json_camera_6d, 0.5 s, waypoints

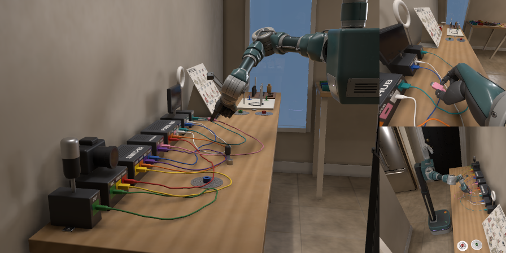R 101 -34 1674, -47 75 46, 44 -26 86, 5, tips 18 32 124, 16 60 125, 7 45 62, -10 43 56, -22 42 51. Base. Camera 454, -2 -97 -23
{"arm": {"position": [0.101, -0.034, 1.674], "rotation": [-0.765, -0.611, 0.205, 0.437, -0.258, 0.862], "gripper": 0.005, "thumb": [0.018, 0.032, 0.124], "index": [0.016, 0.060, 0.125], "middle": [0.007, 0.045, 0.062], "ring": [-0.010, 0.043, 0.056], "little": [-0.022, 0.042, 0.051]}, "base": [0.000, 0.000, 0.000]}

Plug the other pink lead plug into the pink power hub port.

{"arm": {"position": [0.008, -0.030, 1.646], "rotation": [-0.848, -0.530, 0.001, 0.176, -0.279, 0.944], "gripper": 0.000, "thumb": [0.018, 0.051, 0.117], "index": [0.018, 0.044, 0.118], "middle": [0.007, 0.045, 0.062], "ring": [-0.011, 0.043, 0.056], "little": [-0.021, 0.041, 0.051]}, "base": [0.000, 0.000, 0.000]}
